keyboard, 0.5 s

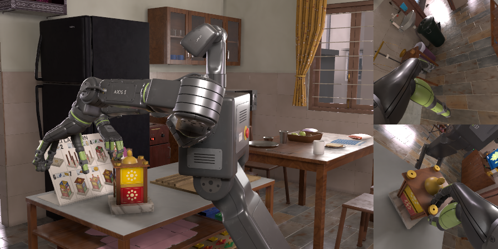R -304 366 1791, 1 100 0, 70 0 -71, 25, tips 15 27 124, 24 67 125, 7 67 125, -10 40 66, -22 39 60. L -309 248 1075, 0 100 0, 95 0 -31, 96, tips 15 12 123, 21 -106 124, 4 -106 125, -13 -107 122, -28 -104 102. Base. Camera 574, 0 12 99, 100 -1 0

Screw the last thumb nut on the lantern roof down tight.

R> d1 f1 e38 x22 thumb 0 4 0 index -1 -3 -1 middle 0 -4 -1
